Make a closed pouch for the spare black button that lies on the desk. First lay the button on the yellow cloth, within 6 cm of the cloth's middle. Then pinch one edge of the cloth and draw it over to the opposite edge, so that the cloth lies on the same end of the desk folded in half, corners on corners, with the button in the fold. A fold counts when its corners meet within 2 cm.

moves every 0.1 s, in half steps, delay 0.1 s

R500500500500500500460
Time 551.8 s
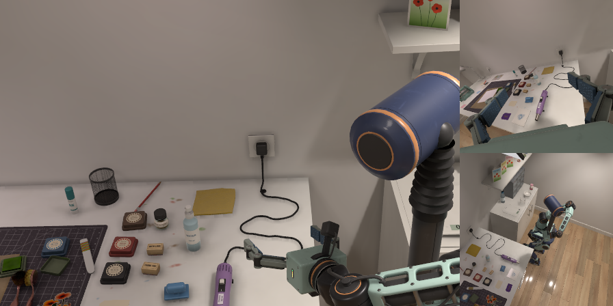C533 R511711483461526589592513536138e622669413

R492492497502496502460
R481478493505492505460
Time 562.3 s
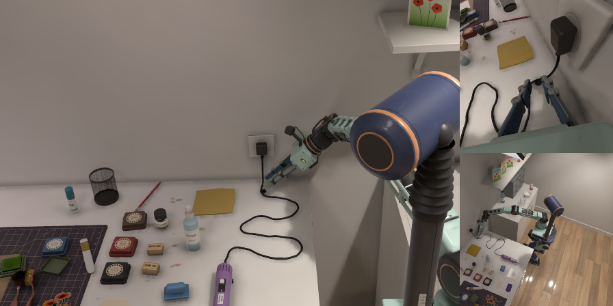C533 R511788642430571511516500599027e578706554

R493532503
R487528504
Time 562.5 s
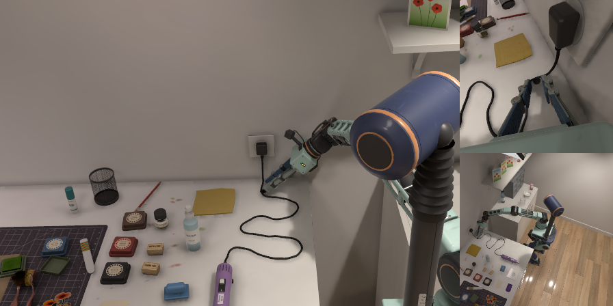C533 R511792642430571511516500599027e578709555

R485524504
R487520502
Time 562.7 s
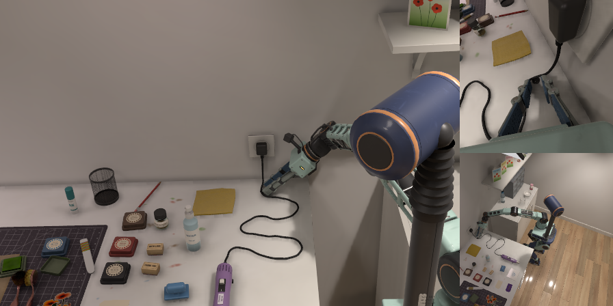C533 R510795643430570511515500599027e577712556

hold
hold
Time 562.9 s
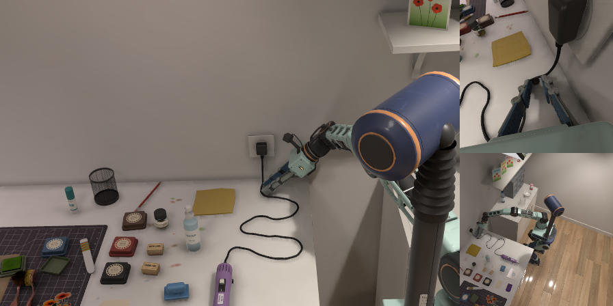C533 R510795643430570511515500599027e577713556

R494510497
R495500495
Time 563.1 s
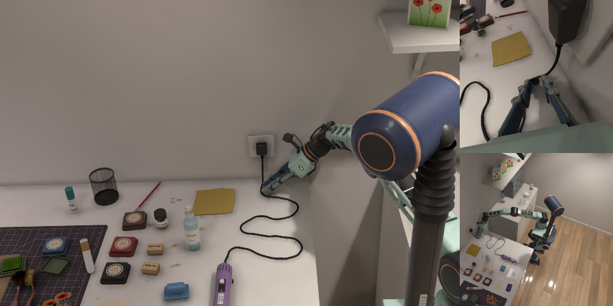C533 R510795643430570511515500599027e577713556

R490498496
R486498500
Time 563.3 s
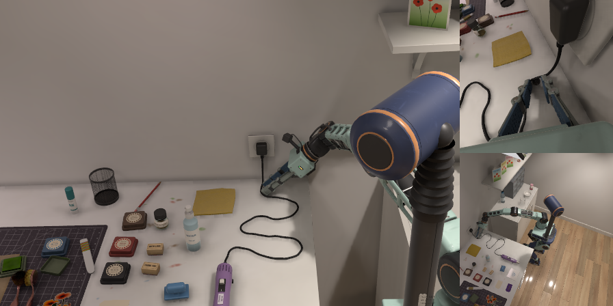C533 R509795642430571511516500599027e577712556

R487500502
R489500502
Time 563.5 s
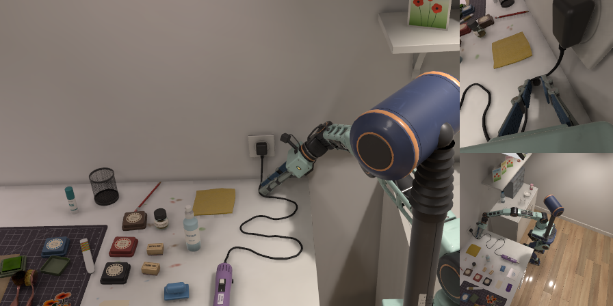C533 R507795643430571511516500599027e576712556

R494500501
hold
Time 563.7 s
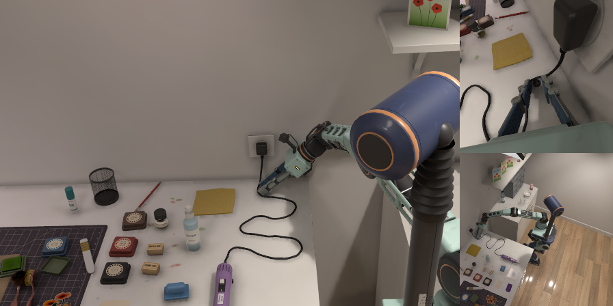C533 R507795643430571511516500599027e576713556

R498500500
hold
hold
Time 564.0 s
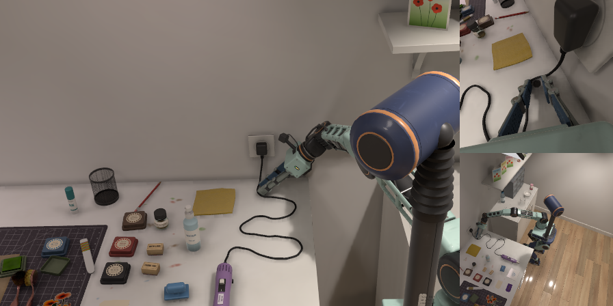C533 R506795643430571511516500599027e575713556

hold
R494500501
R490500500500500500497
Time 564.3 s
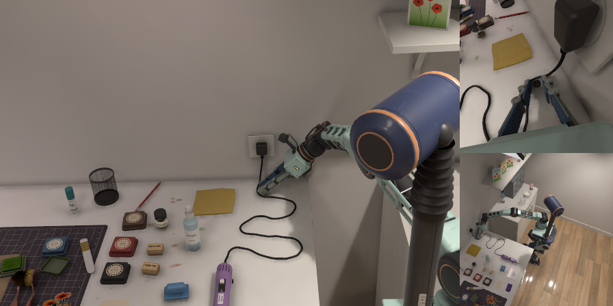C533 R506795643430570511516500599027e575713556

R492502501
hold
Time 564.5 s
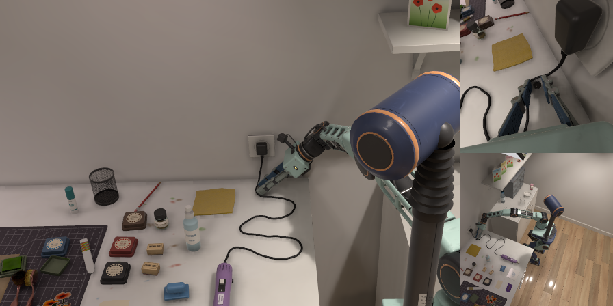C533 R505795643430570511516500599027e575714556

hold
R500502500500500500476
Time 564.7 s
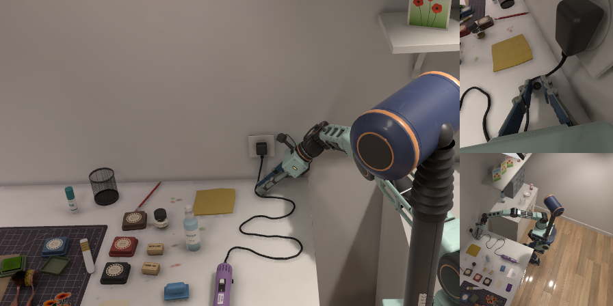C533 R505795643430571511516500599024e575714556

hold
hold
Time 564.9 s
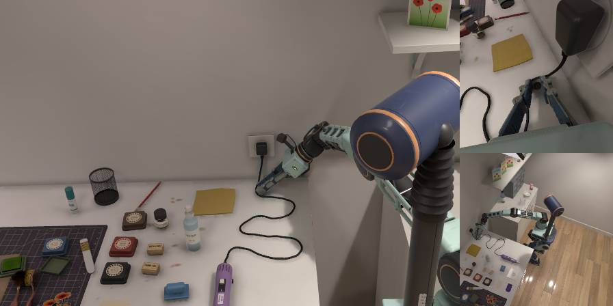C533 R505795643430570511516500599021e575714556

hold
hold
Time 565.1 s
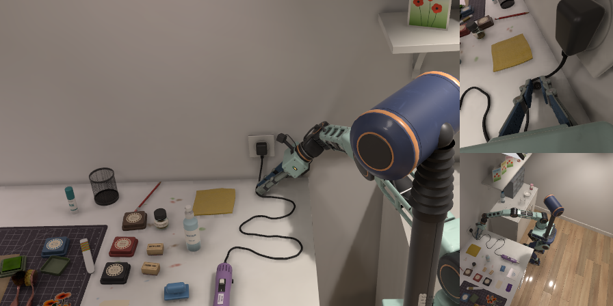C533 R505795643430570511516500599020e575714556

hold
R515492496
R528480493
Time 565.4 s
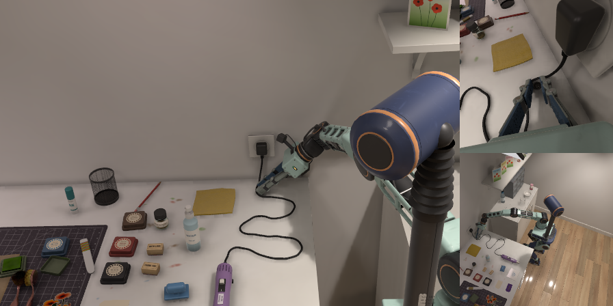C533 R505795643430570511516500599020e575714556

R514452488500502500500
R484436487500504498500
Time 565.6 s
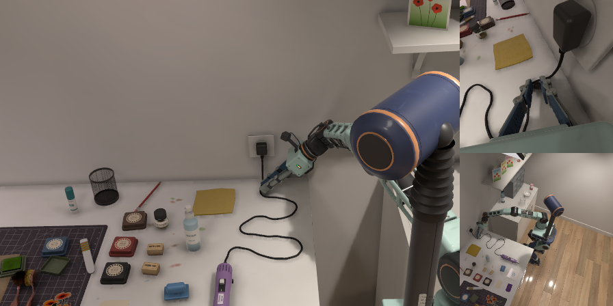C533 R508792642430570512516500599020e576710555

R443452488498510498500
R412482491498518500500
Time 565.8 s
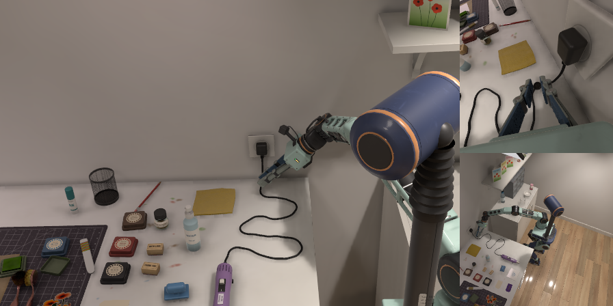C533 R505784641430571513518500598020e575704552

R395504494500522500500
R395506496502524500500
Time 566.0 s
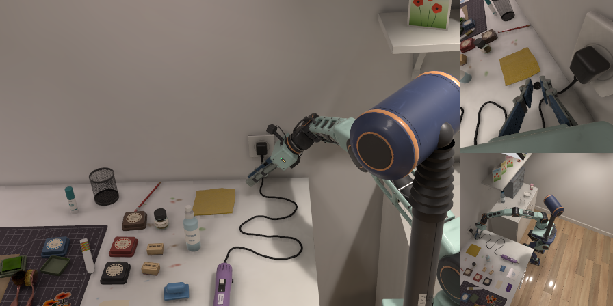C533 R495784640432571517525501597020e570703550

R403508498502522500500
R412508495502520500500
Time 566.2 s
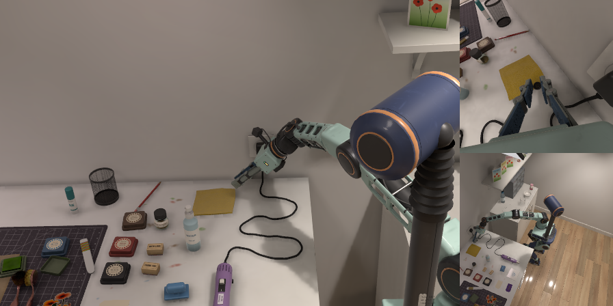C533 R483785639434571523533501594020e563705547

R430506496502518502500
R450504497502512502500
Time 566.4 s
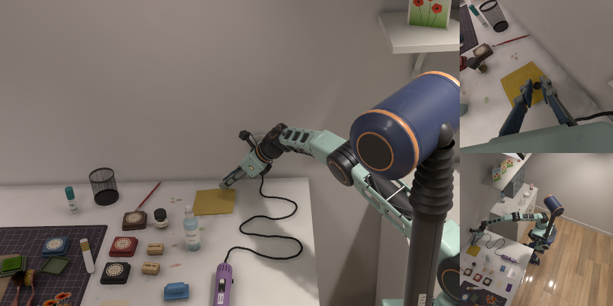C533 R474786638435571528540500592020e557708544

R474502500500506500500
R492500501500502500500
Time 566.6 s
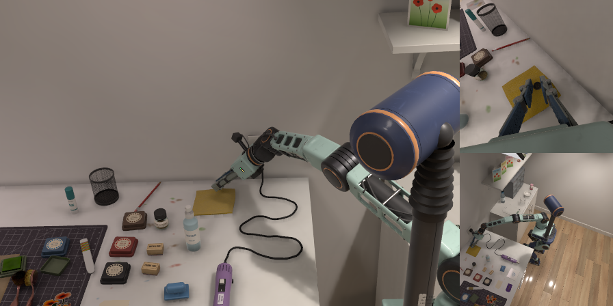C533 R470786638436571531543500590020e554710542

hold
hold
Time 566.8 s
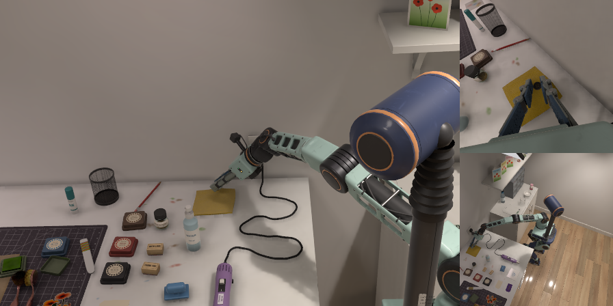C533 R469786638436571531544500590020e553711542

R492514497
R487530496
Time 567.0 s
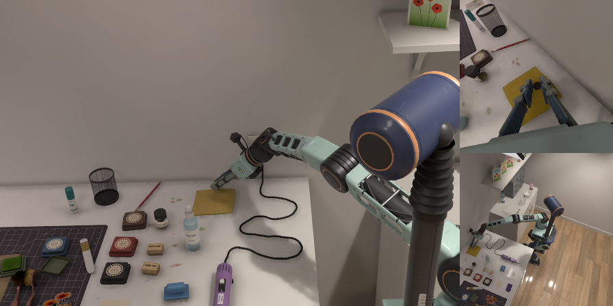C533 R469786638436571531544500590020e553711542

R486538498
R492532499500500500510
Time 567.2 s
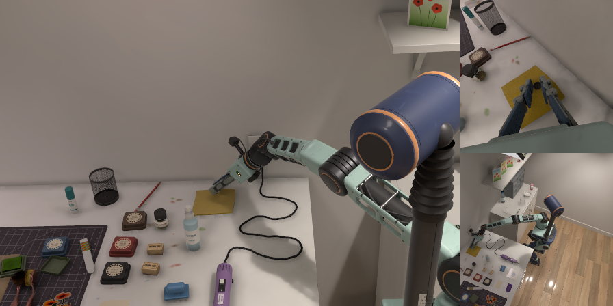C533 R468790638437571531544500590020e553713542

R496518499
hold
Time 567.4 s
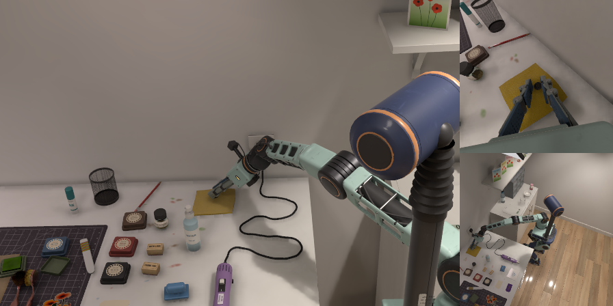C533 R467793638437571531544500590026e552716543

hold
hold
hold
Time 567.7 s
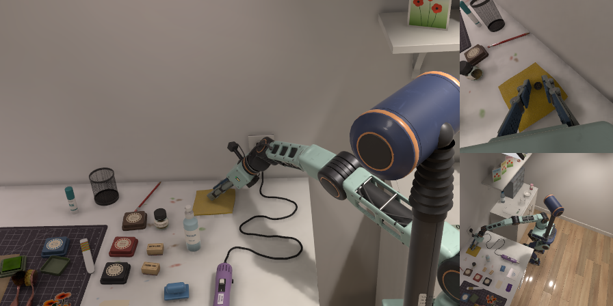C533 R467793638436571531544500590031e552717543

R500482498
R501466496500498500497
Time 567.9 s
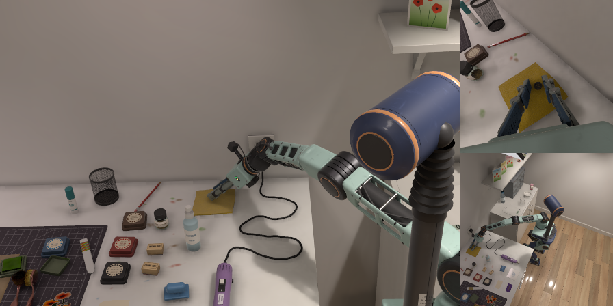C533 R467793637436571531544500590031e552717543

R497464479500488500500
R497480461500476500500
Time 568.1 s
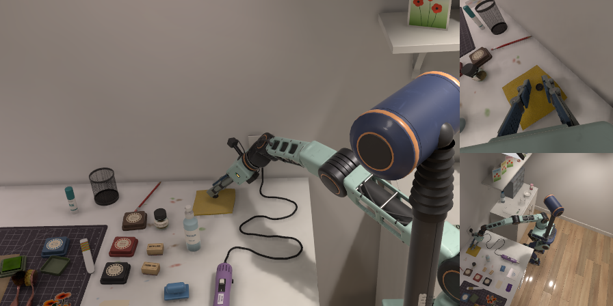C533 R467789637436571530542500591029e552714542

R499490447500470500500
R502498443500468500500
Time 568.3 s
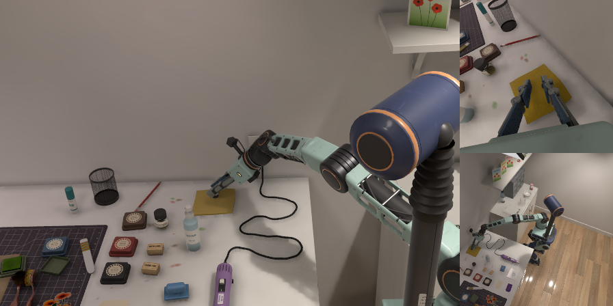C533 R467787632433570524533500594028e553711542

R504502444500468500500
R506502450498470500500
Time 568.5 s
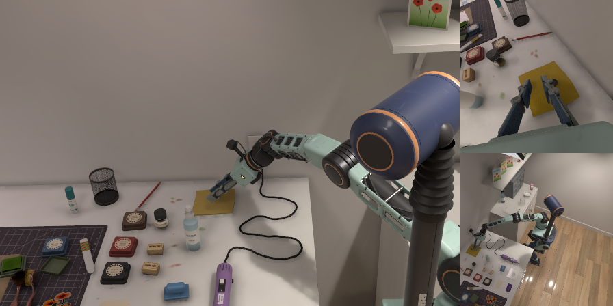C533 R467787625431570516522499598028e554708542

R507502459498476500500
R507502471498484500500
